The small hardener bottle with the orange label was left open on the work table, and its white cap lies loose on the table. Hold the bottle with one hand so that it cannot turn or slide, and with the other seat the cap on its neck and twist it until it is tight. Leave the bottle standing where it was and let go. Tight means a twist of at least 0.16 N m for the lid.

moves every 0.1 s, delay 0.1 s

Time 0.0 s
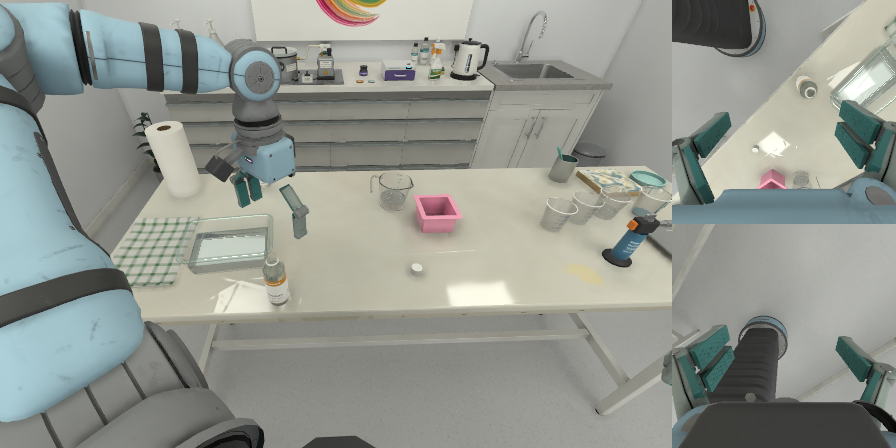C540 R630612291500600500574500433120e591573248 L473584352500600500426500567120e427515315

hold
L499501500500499500500
L495503501500496500500
L488508504501490501500
L481514507503483502500
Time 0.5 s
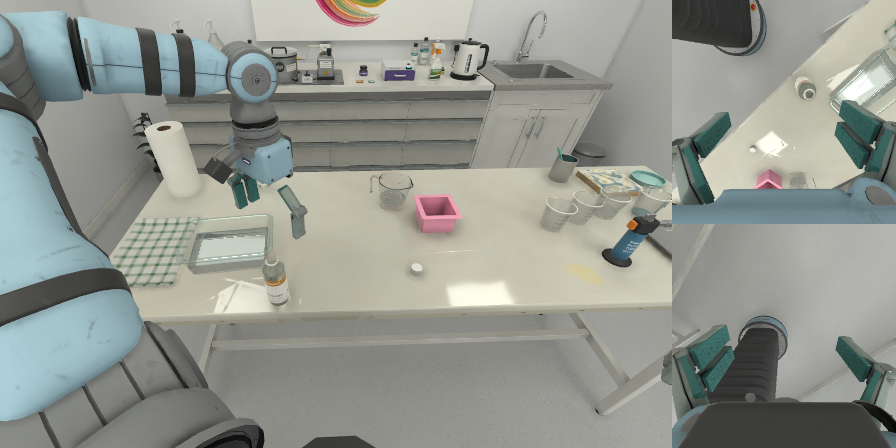C540 R630612291500600500574500433120e591573249 L471585352500600500423500563120e425516316

L479520510504477502500
L481525513505472502500
L485529514507468502500
L492529514508467501500e494563508
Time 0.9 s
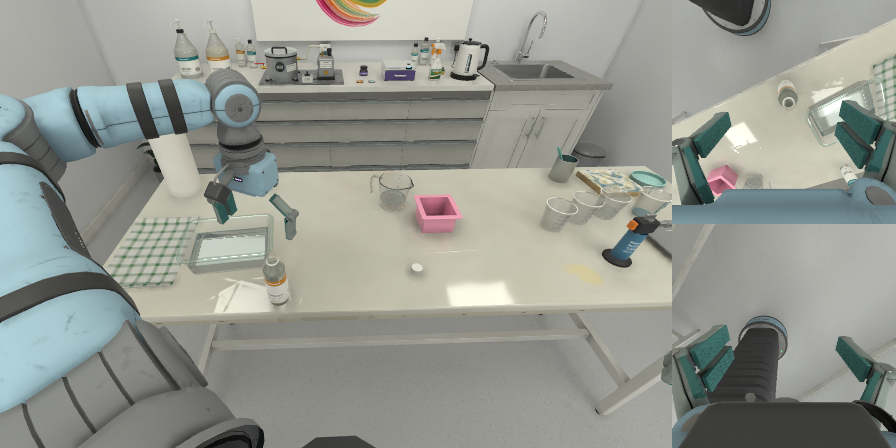C540 R630611291500600500574500433120e592573248 L464594357498600506405496531120e417535319

L500527513509466500500e502565508
L505523510508468499500e509557507
L508517507507474498500e513544505
L508512504506481498500
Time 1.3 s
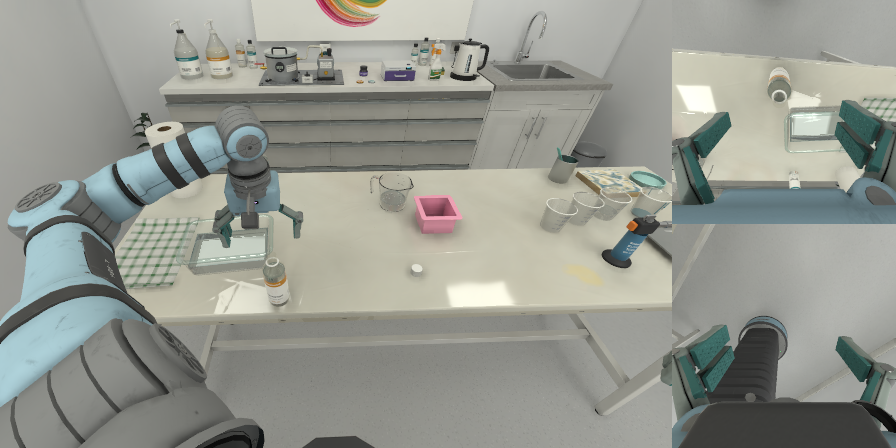C540 R630612291500600500574500433120e591573248 L464605362495599514402498482120e417562322

L505505502504489499500
hold
hold
L500502500500500500460
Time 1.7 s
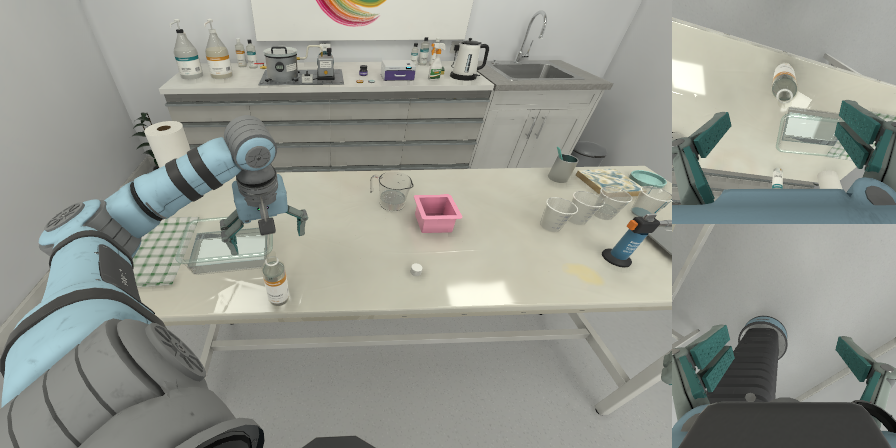C540 R630612291500600500574500433120e591573248 L465607363494598518405500469120e420570323

L499510502500500500460
L498519504500500500460
L498525505500500500460
L498527505501500500461
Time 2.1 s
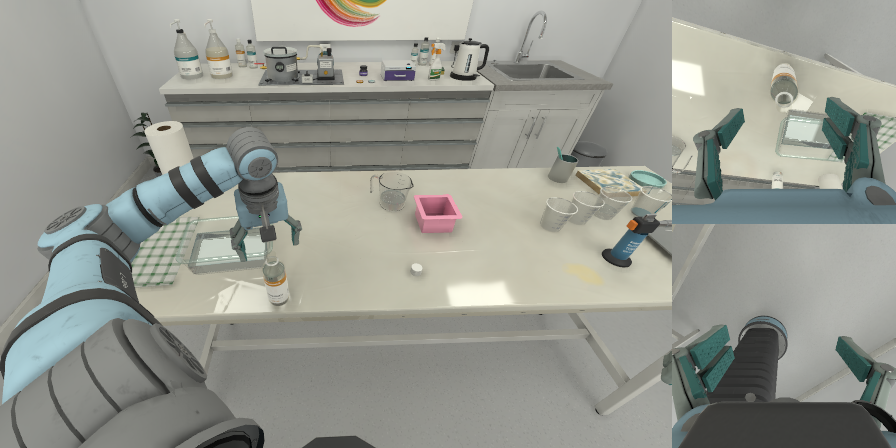C540 R630612291500600500574500433120e591573249 L465613365494598518405500469085e420571322

L499523504
L499516503
L500508501
hold
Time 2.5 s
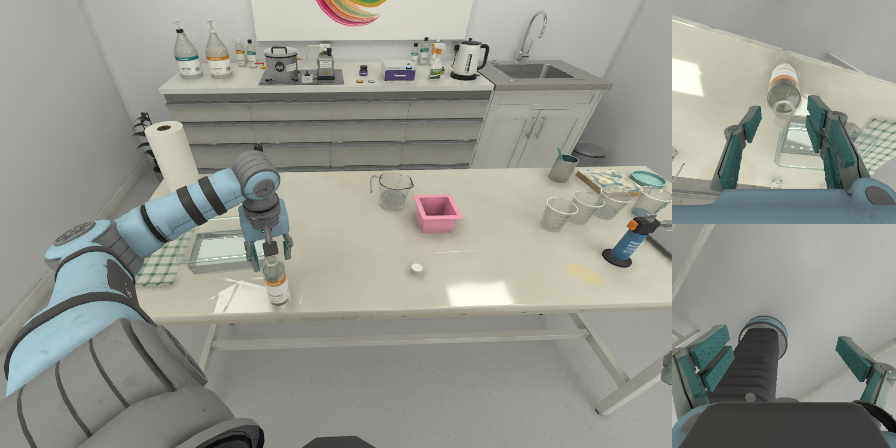C540 R630612291500600500574500433120e592573248 L464622366494598518405500469057e420577321

hold
L500500500500500500460
L500500500500500500460
L500500500500500500460
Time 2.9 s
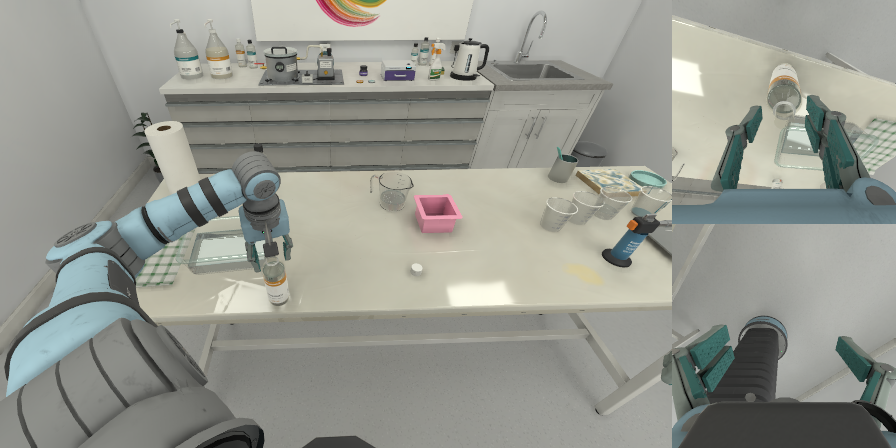C540 R630612291500600500574500433120e591573249 L464623366494598518405500469049e420577321

L500500500500500500460
hold
hold
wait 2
R499501502501499500462 L500491499
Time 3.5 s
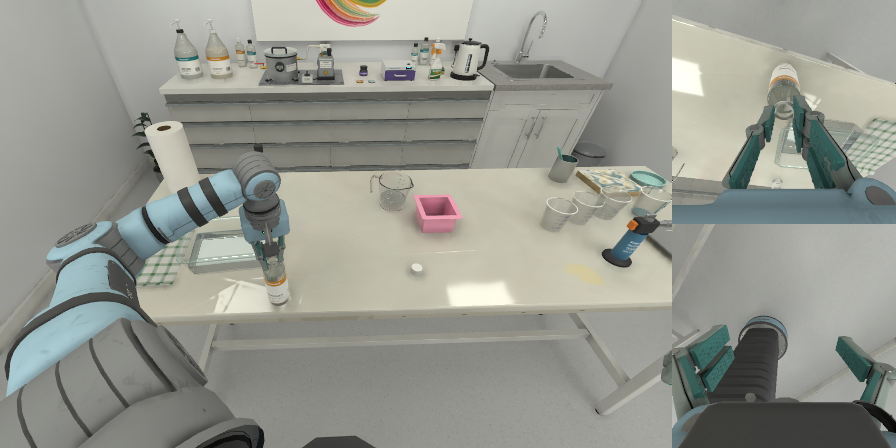C540 R630612291500600500574500433120e591573249 L464623367494598518405500469022e420577321

R498503504503498500500 L500483500500502501500
R497505506504496500500 L501480504500507501500
R497507508505495500500 L502482510500513500500
R495509512507493499500 L503487517501517499500
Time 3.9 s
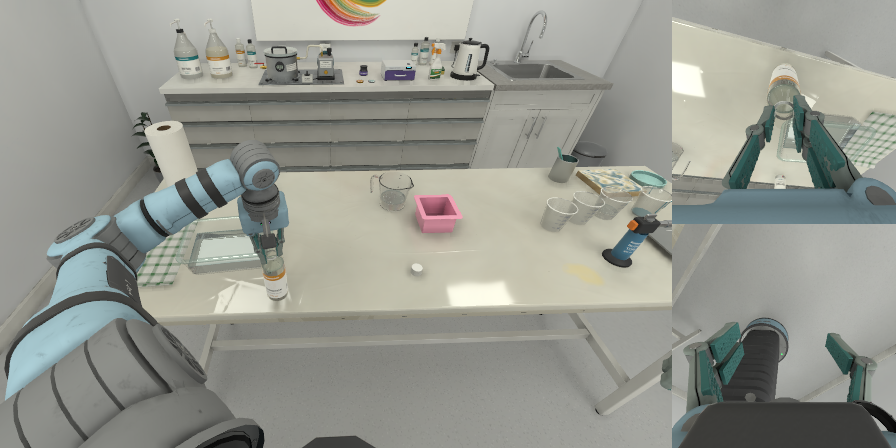C540 R629613293500600503577502436091e591575248 L465617367494598518404500473022e421575322

R494510515509492499500 L504494523502518499500
R492512517510491499500 L503498526502519500500
R491513518511490499500 L503499526502518500500
R489514518513489499500 L504500526502518500500
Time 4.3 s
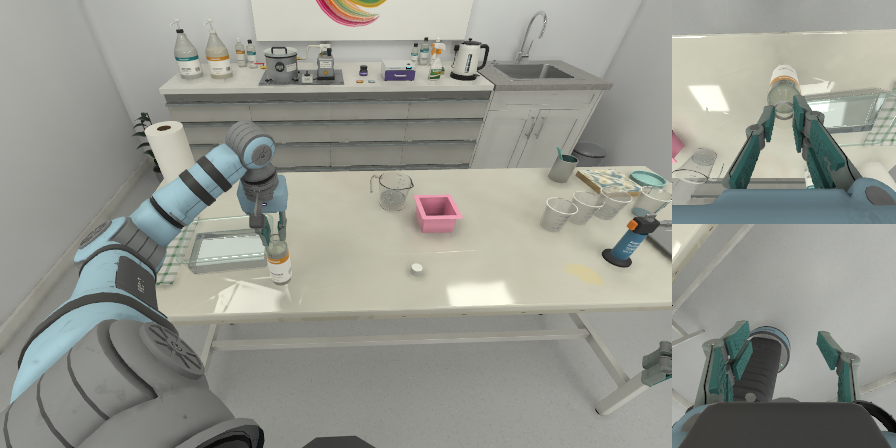C540 R627617298500599514583508444082e589581248 L466613375501598518400501497022e427579325

R488513518513489499500 L505500527503519500500
R488513517513489498500 L513500532504519500500
R488513516513489498500 L523500534504517500500
R487513516513489498500 L538500529503515500500
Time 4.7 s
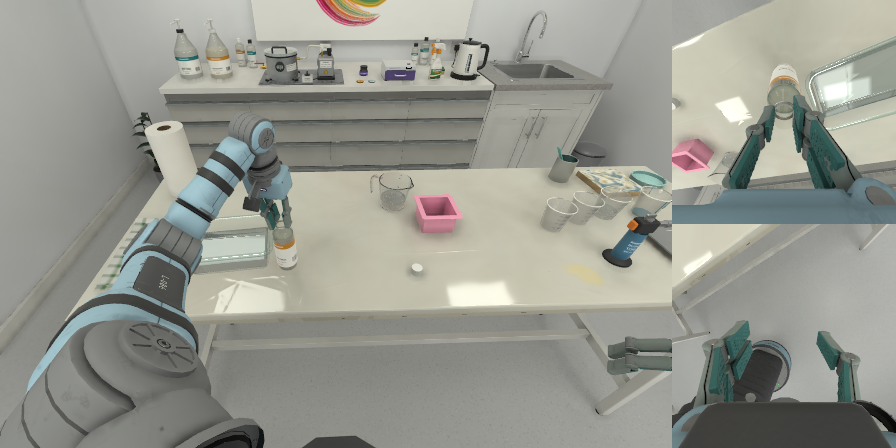C540 R622622306498595531591515461082e585590245 L467614387507598518403502526022e440583329

R486512515513490498500 L549499519503512500500
R486511514514490498500 L556497508503510500500
R485510512514490498500 L557496499503509500500
R484509511513491498500 L555497493502507500500
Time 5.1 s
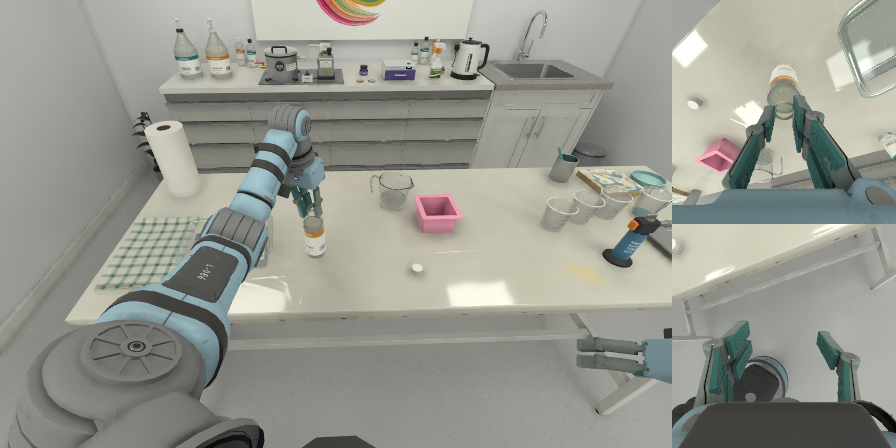C540 R614628314494586550597517481082e580598241 L487614398511598517412501548022e464582335

R483508511513491498500 L556497489501506499500
R483506511513491498500 L554496486501505498500
R483504512514492498500 L552496484501505498500
R482504512514492498500 L552497480501505499500
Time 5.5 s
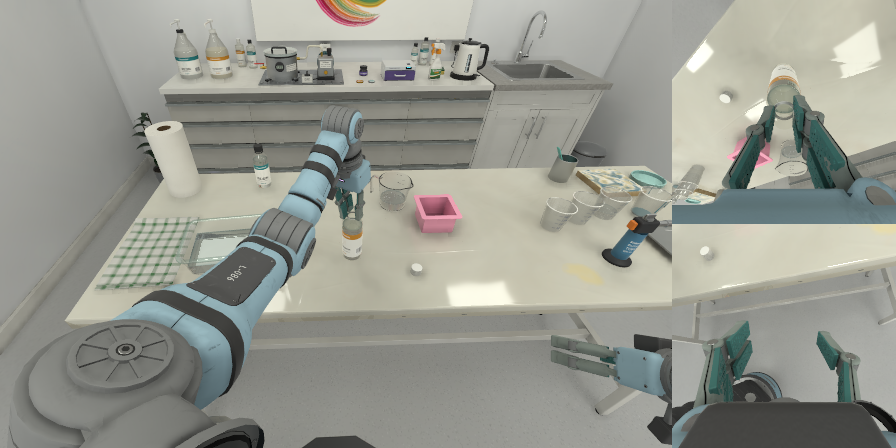C540 R608632319490577563599516496082e576605238 L508613395512598518417500555022e481581333

R482503510514492498500 L551496477500506499500
R483501508513493498500 L549496475500506499500
R483500508513494498500 L548495473500505499500
R482499508514494498500 L547496470500505499500
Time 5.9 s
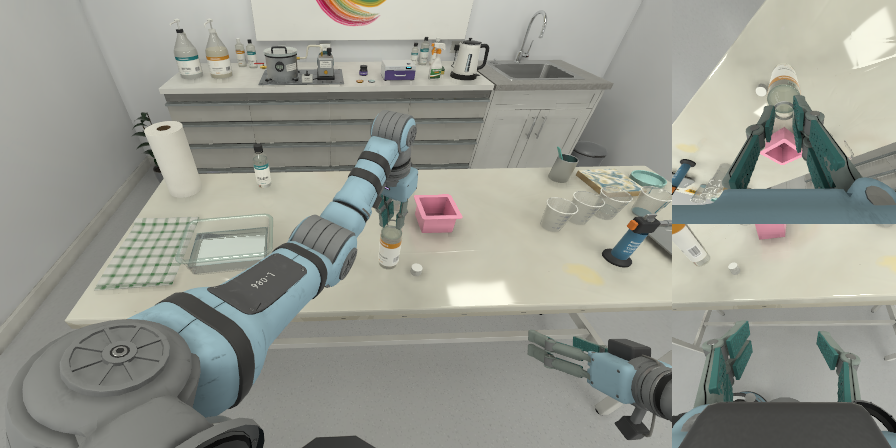C540 R600633324484564575599512511082e571610235 L531612386514597518421500562022e496580328

R481498507514494498500 L545497468500506499500
R482497506513494498500 L543498467500506498500
R482497506513494498500 L541499465500505499500
R484498507513496498500 L540501462500505499500
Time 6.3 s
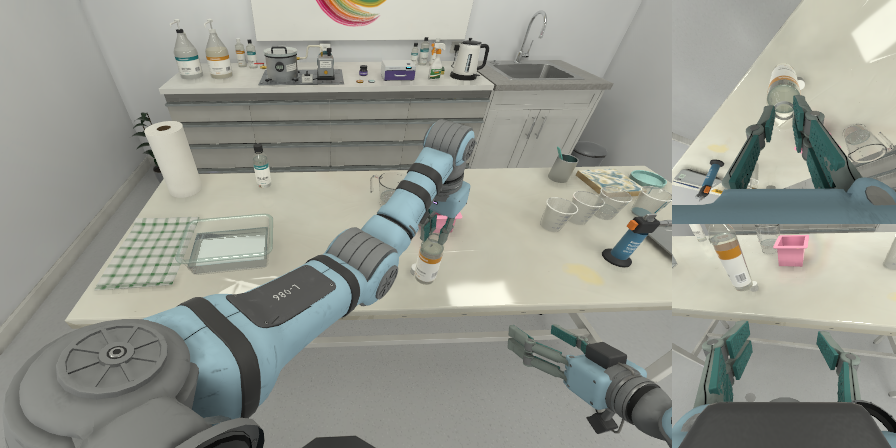C540 R592632328478546586597505522082e566614232 L554611372516597517427500569022e509579320

R487499507512497498500 L538503461500506499500
R489500508510498498500 L536506461500506499500
R492501509507499498500 L532508463500505499500
R495501508504499499500 L524508470500504499500
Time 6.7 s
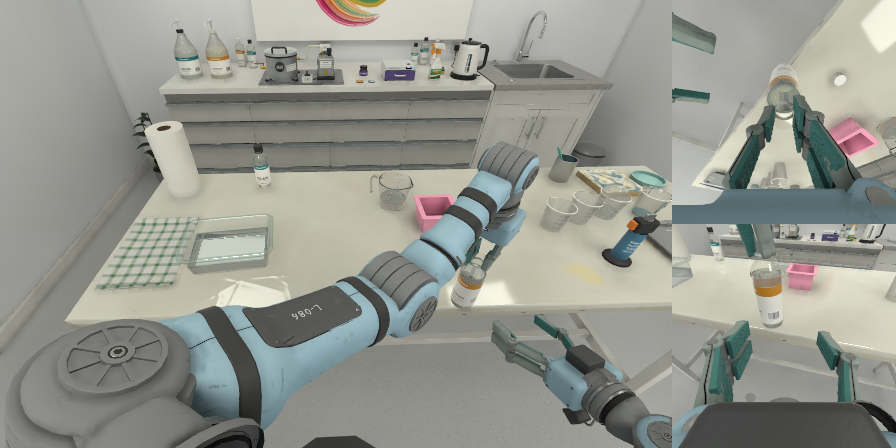C540 R585632331475531591596497528082e562616232 L572613355517597517433499574022e520580309

R498501506503500499500 L516508478500503499500
R499501503 L507504489
hold
hold
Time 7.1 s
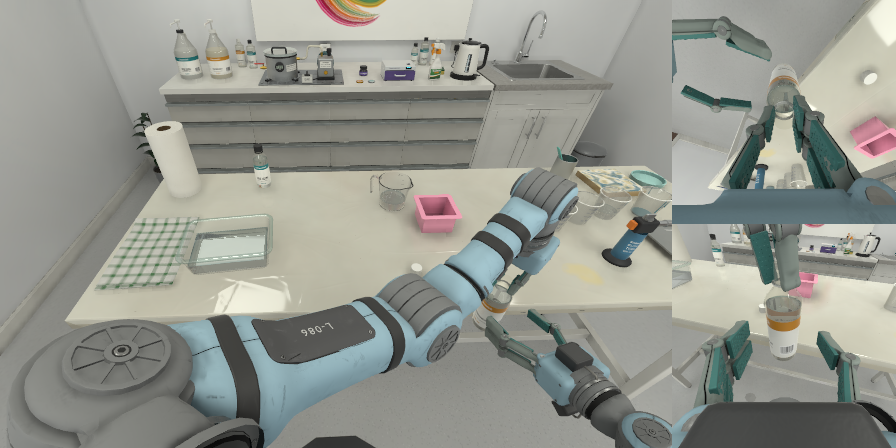C540 R584633334475527593596495528082e562615233 L579616346519597517436499577022e523581302

hold
hold
L500499500
R499500503
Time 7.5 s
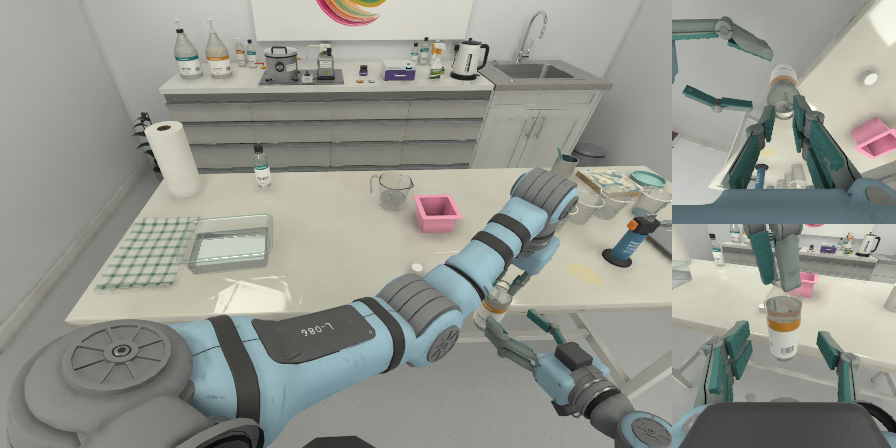C540 R584633334475527593596495528082e562615233 L580616346519597517436499577022e524581302

R497502509
R495505515
R494507521
R494507523
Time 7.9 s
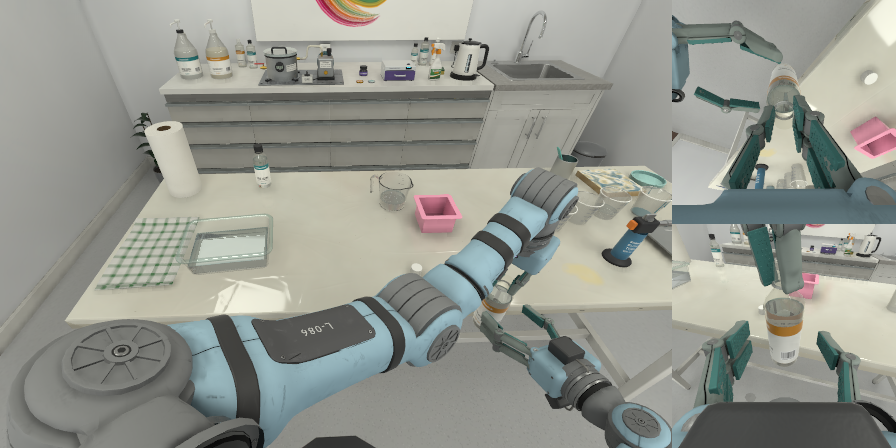C540 R583634338474527593596495528082e562613236 L580616346519597517436499577022e523581303

R495506520
R497505515
R497504512
R498502508
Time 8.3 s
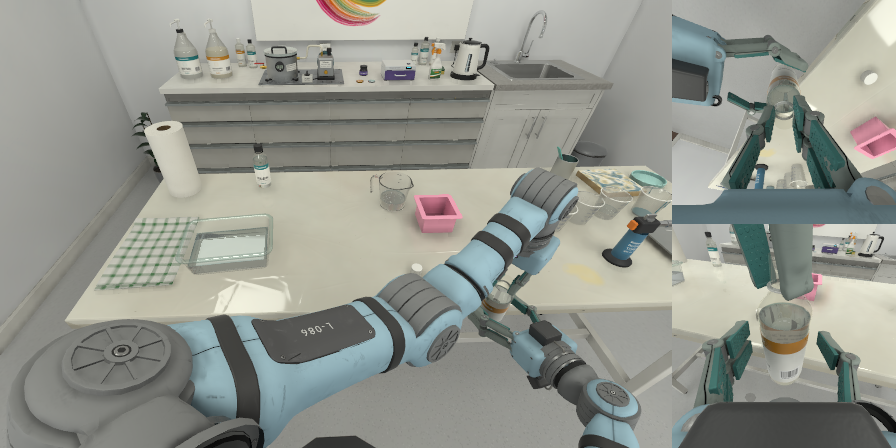C540 R581637347474527593596495528082e565606243 L580616346519597517436499577022e523581302

hold
R500500500
hold
R500500500500500500460
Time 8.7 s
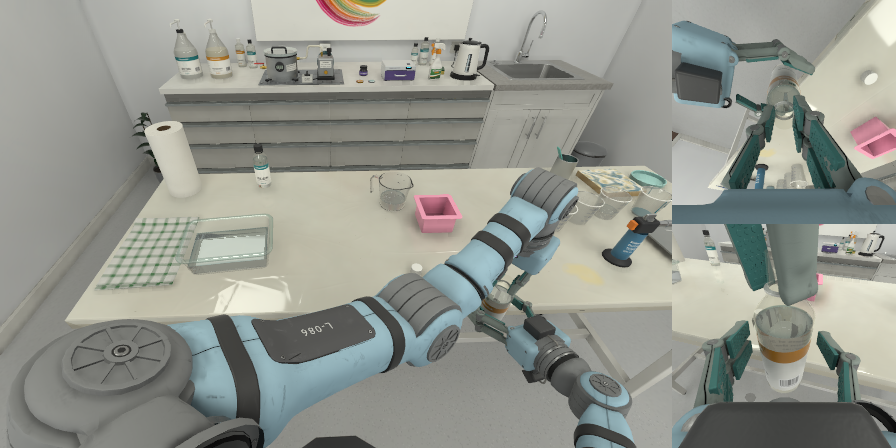C540 R580637349475527593596495528082e566603246 L580616346519597517436499577022e523581302

R500500500500500500460
R500500500500500499460
R500500499500500499460
R500499499500500500460
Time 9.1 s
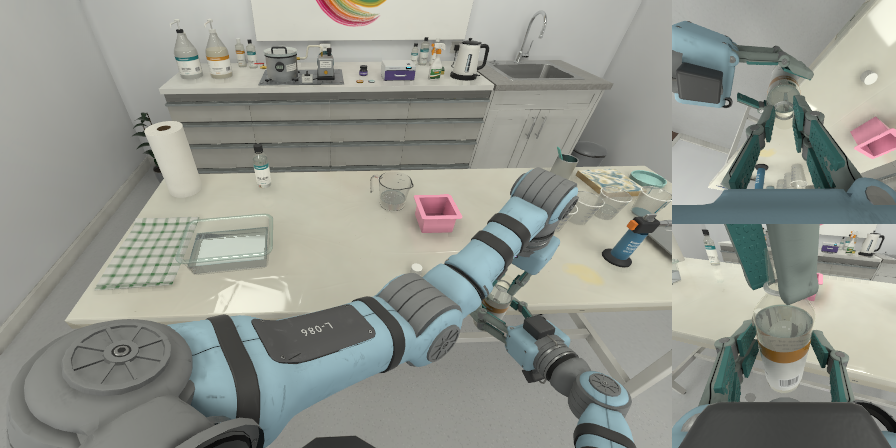C540 R580637349475527593596494528057e566603246 L580616346519597517436499577022e523581302

R500499499500500500490
R500500500500500500490
R500500500500500500490
hold
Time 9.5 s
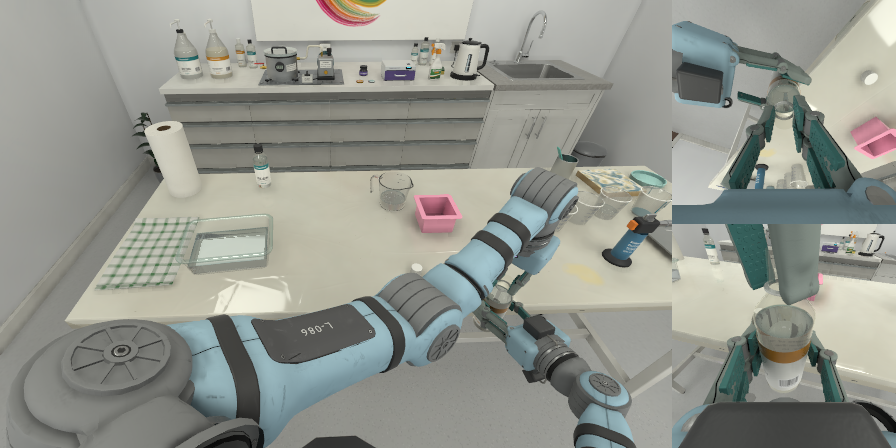C540 R580637349475528593596494528049e566603246 L580616346519597516436499577022e523581303

hold
hold
hold
L500499499500500500532
hold
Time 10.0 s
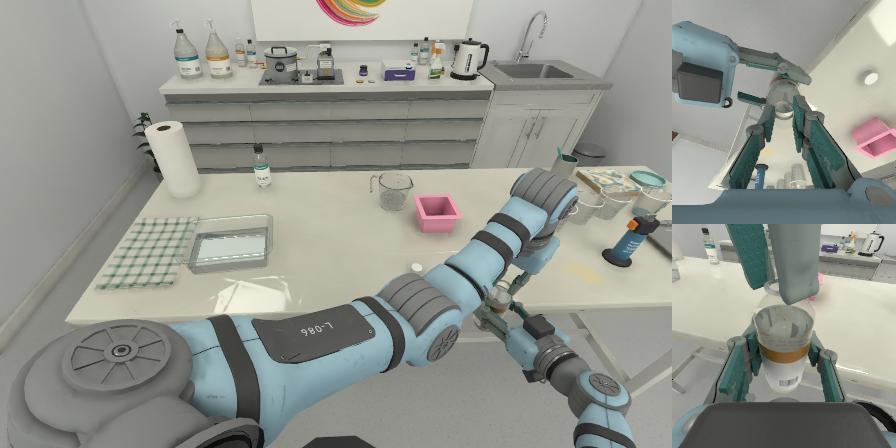C540 R580637349475528593596494528049e566603246 L580616346519597517436499577022e523581302

hold
L499500500
R499499499
hold
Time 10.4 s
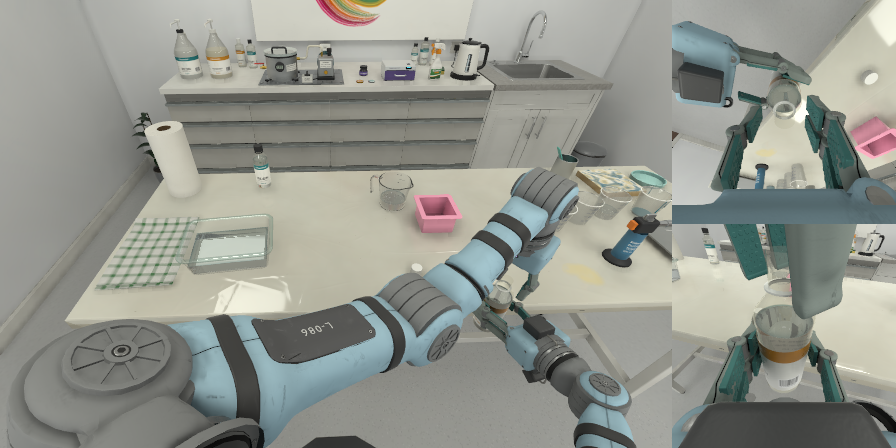C540 R580638349475528593596494528049e566603246 L580616346519597516436499577054e523581302

L499495499499499500500
R500499500 L498488497498495499500
L496484500496486497500
L495485505492473493500
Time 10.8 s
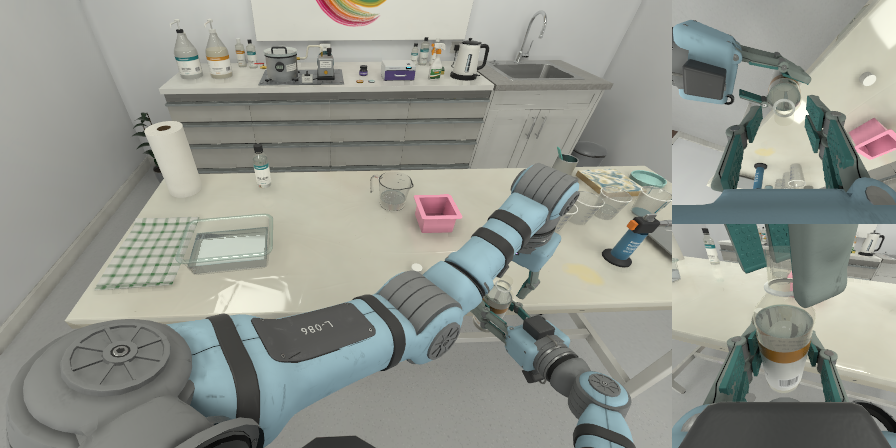C540 R580637349475528593596494528049e566603246 L579614345519597516434501575054e524581303

L494491512490464491500
L493498519489461490500
L492504525489459489500
L490507526489460490500
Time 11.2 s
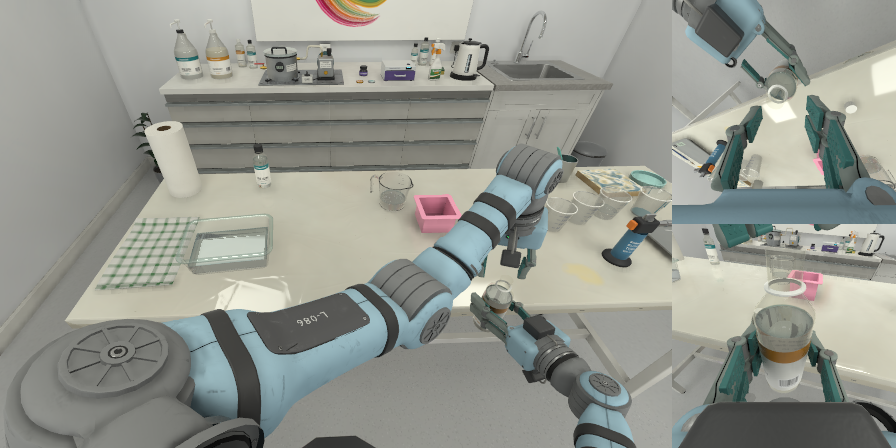C540 R580637349475528593596494528049e566603246 L577610351524596513408519533054e521580308

L488510526489460490500
L487513527489459489500
L486516527490460489500
L485518526490460490500
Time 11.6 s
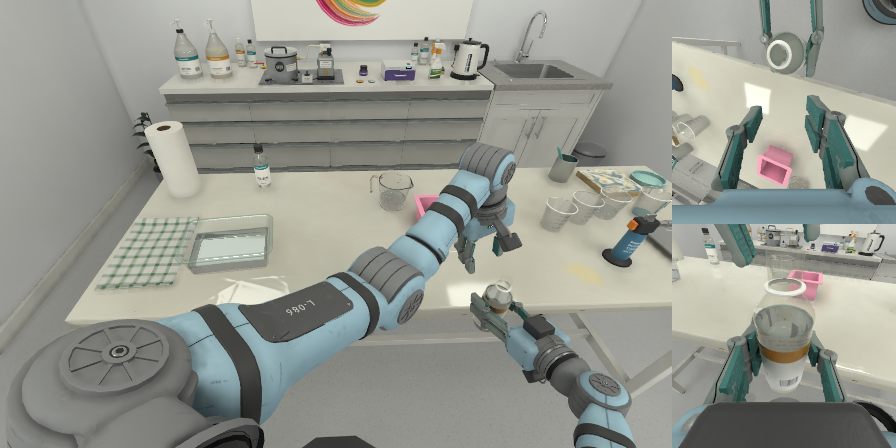C540 R580637349475528593596494528049e566603246 L572614362531594514411534469054e514582314

L484519526489459490500
L483519525489460489500
L483519524489460489500
L482520524490460489500
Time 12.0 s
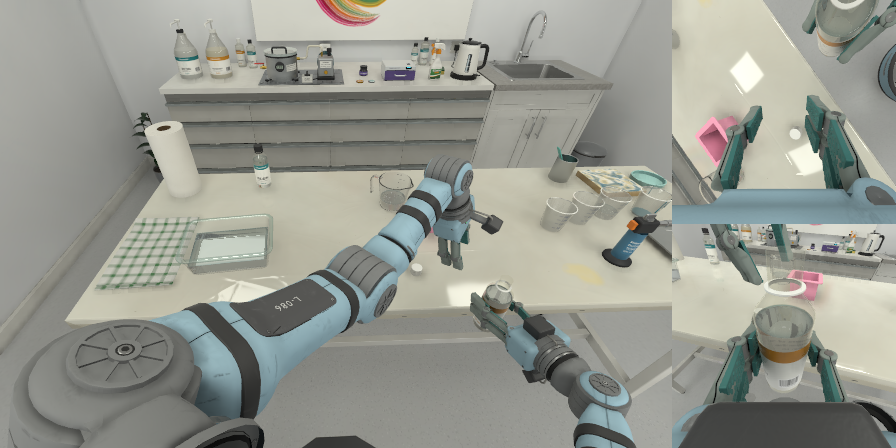C540 R580637349475528593596494528049e566603246 L565623374536591518453535419054e507586319

L481521523490460488500
L482521521490461488500
L483523519489460488500
L486524516489462488500
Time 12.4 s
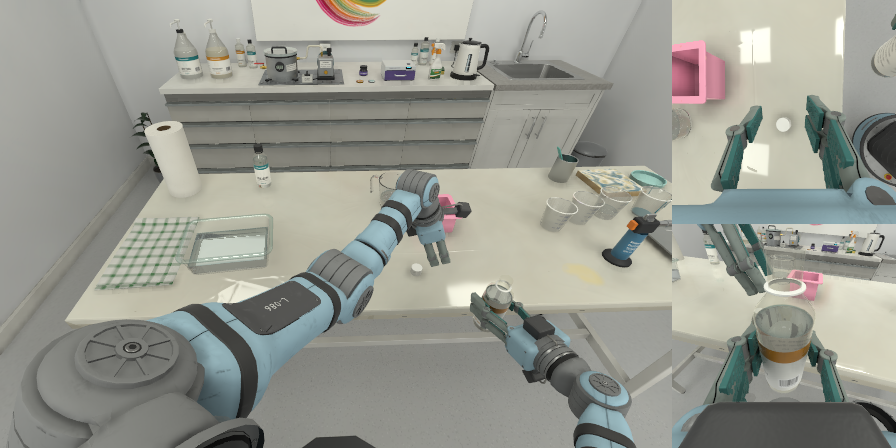C540 R580637349475528593596494528049e566603246 L557632384539589525514521403054e500590321

L490524510491468489500
L495521504494476492500
L498515501497485495500
L500506499499494498500
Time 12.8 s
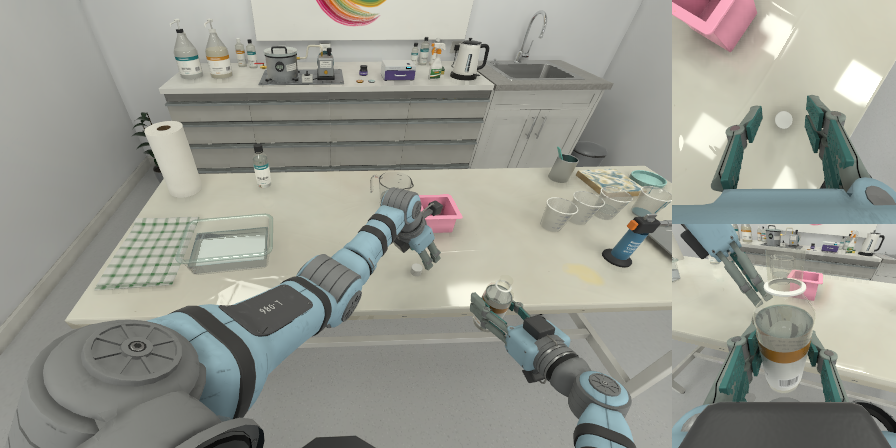C540 R580637349475528593596494528049e566603246 L553642389539587531561501421054e496593321

hold
hold
hold
L499506499500500501494
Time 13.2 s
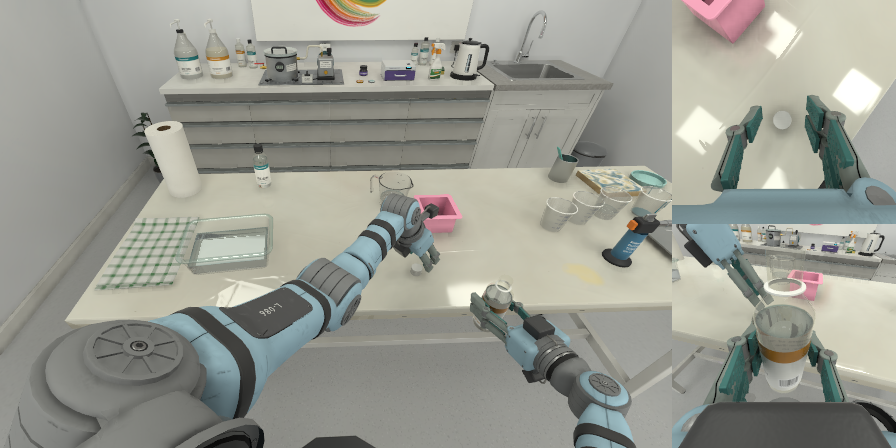C540 R580637349475528593596494528049e566603246 L553644389539586533565499424054e496594320

L498513499
L498516499
L498516499500500501500
L499515499
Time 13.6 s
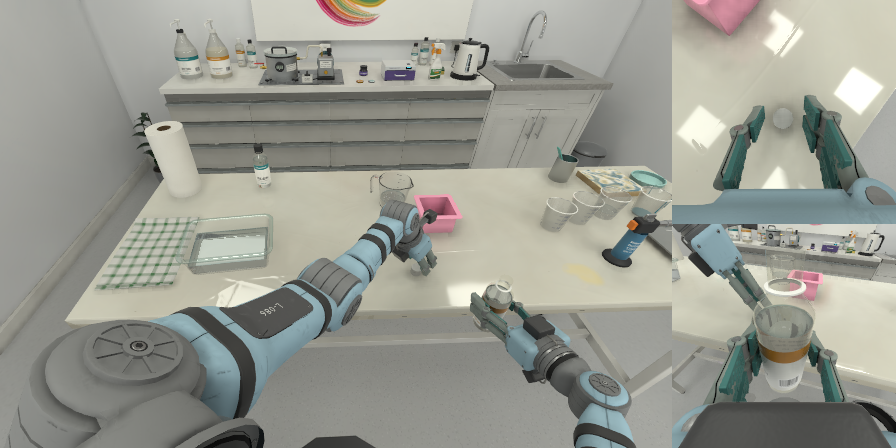C540 R580637349475528593596494528049e566603246 L552648389538587532565500424048e497594320

L499510499
L499506499
hold
hold
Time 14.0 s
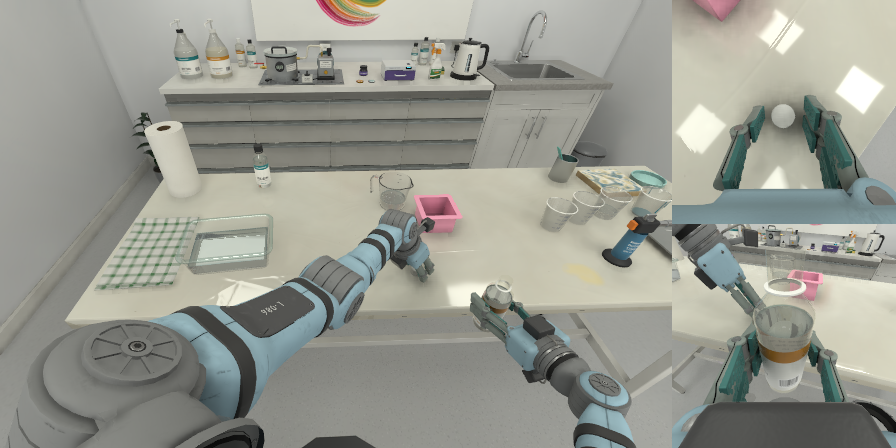C540 R580637349475528593596494528049e566603246 L552654388537587532565500424048e497593320

L500500500500500500460
L500500500500500500460
L500500500500500500460
L500500500500500500464
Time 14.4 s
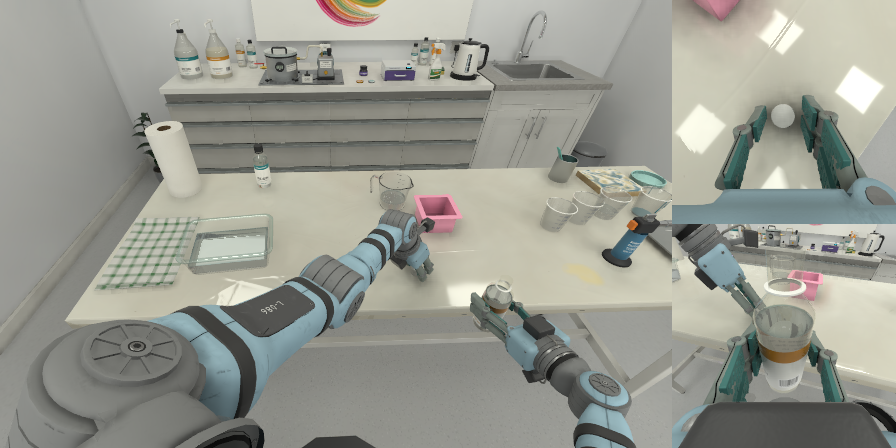C540 R580637349475528593596494528049e566603246 L552654388537587532565500424037e497593321

hold
hold
hold
hold
R497499497500498500500 L500491500
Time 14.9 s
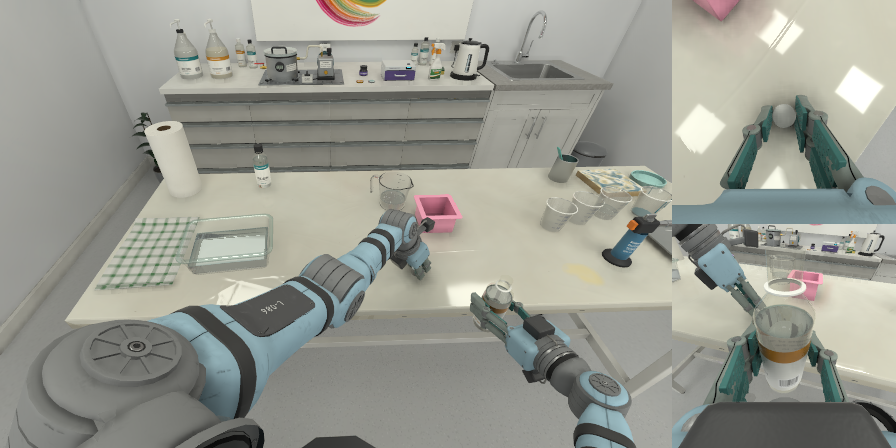C540 R580637349475528593596494528049e566603246 L552654388537587532565500424028e498592321

R494499493500495500500 L501481499500501500500
R492499492500494499500 L502471494501503500500
R492498493500494499500 L504465488502505499500
R495498495 L507465479502507498500
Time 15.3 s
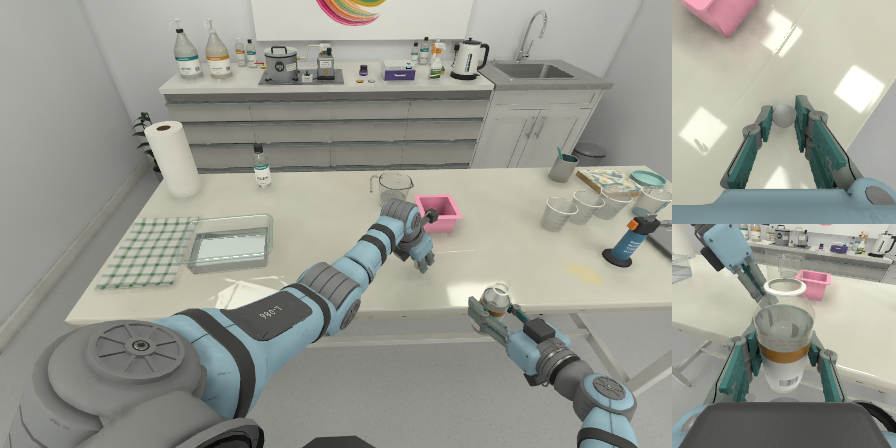C540 R578637347469528591594493534049e566604244 L552644387538587532563501422028e496595319

L510467471503508498500
R499500499500499500500 L511469465503508498500
L511470462503508497500
L510469458503508496500
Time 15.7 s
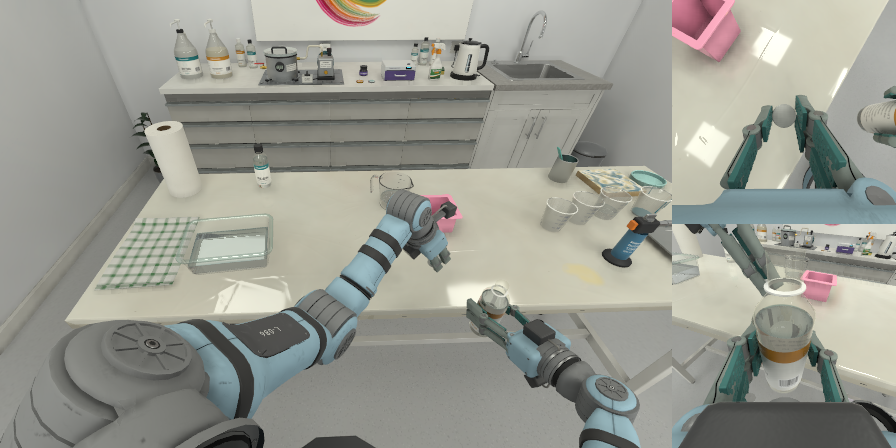C540 R577637346467528590593493537049e566605244 L557630374545583533555504416028e495603313

L507469457502508496500
L505469458501507495500
L505469457501506495500
L506472456501506494500
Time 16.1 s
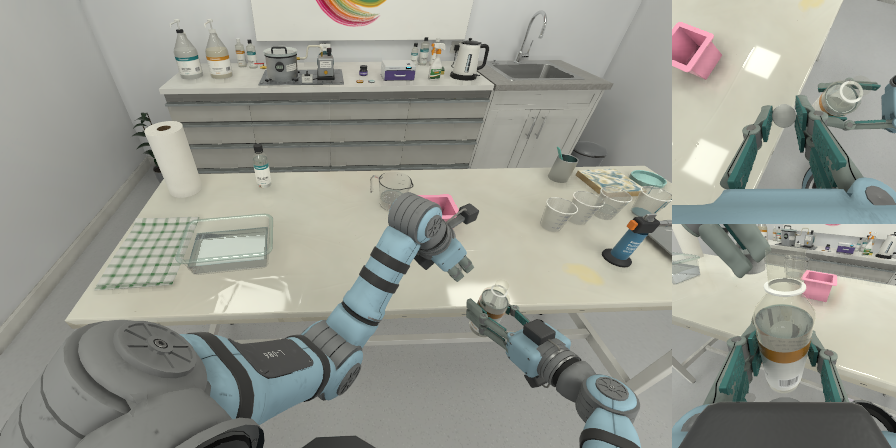C540 R577637346466528590593493537049e566604245 L559617358553578533547505412028e496610304

L508477458501506494500
L511485467500505494500
L512493477499504496500
L508498488499503498500
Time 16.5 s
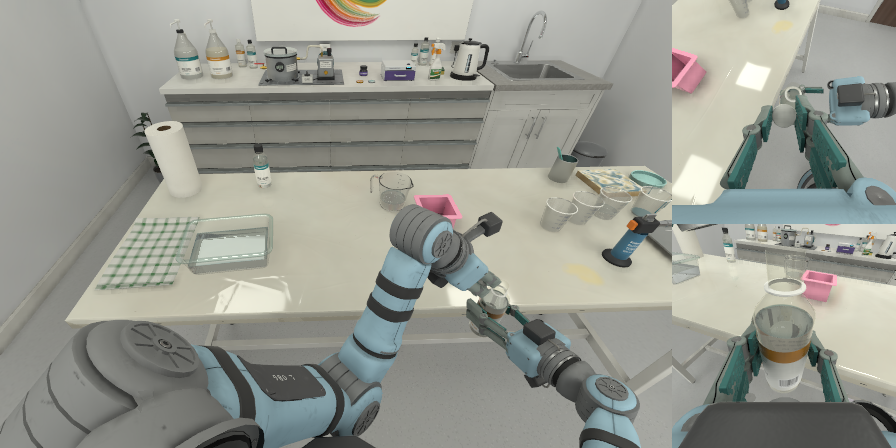C540 R577637346467528590593493537049e566604245 L563607340563572530540503409028e502612293

hold
hold
hold
hold
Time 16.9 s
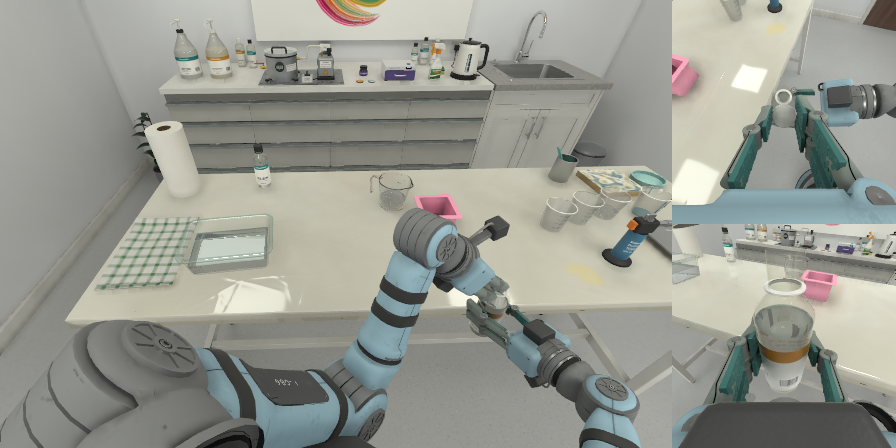C540 R577637346467528590593493537049e566604244 L564607338564571528539502408028e504612290

hold
R500498499 L500499499
L500499498
hold
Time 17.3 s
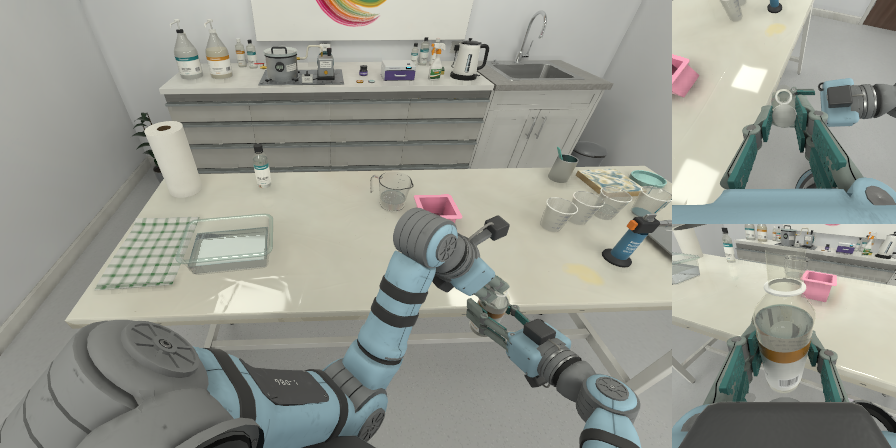C540 R577637346467528590593493537049e566605244 L564607338564571528539502408028e504612291

hold
hold
L505500502
L511500505
L515499506
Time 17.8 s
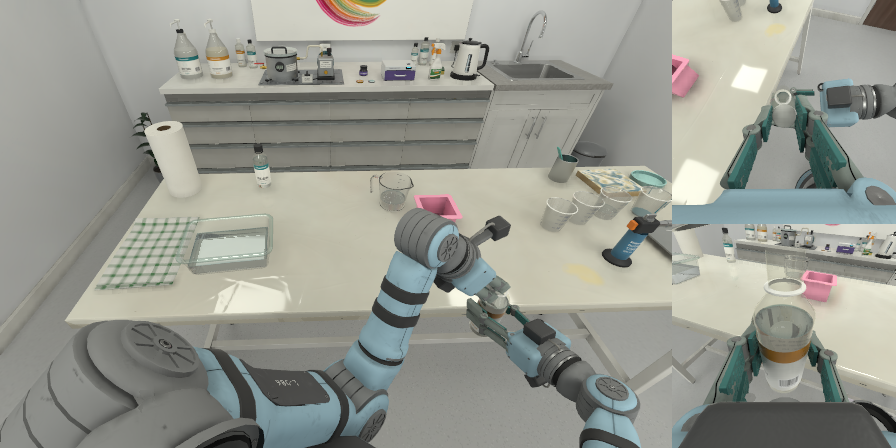C540 R577637346467528590593493537049e566605244 L565607338564571528539502408028e505612290

L516500507
L514502506
L511504505
L506504503
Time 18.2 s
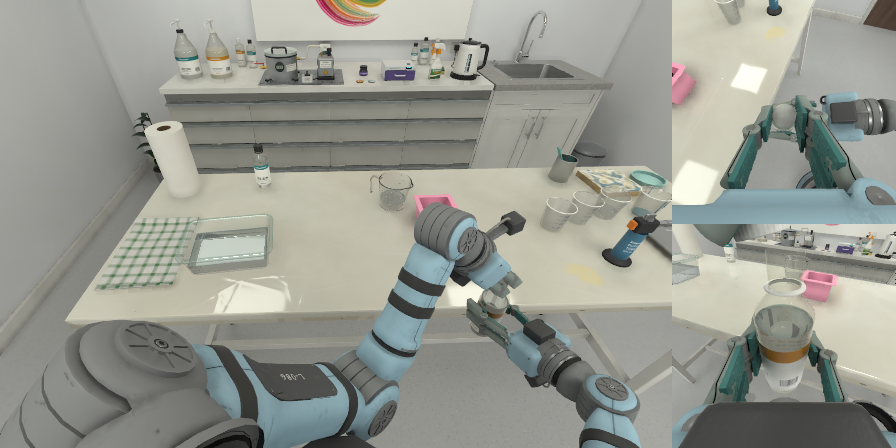C540 R577637346467528590593493537049e566605244 L571607341564572528538501408028e508609292

L503504501
L502503500500500501500
L502501500499500503500
L502501501497500507500
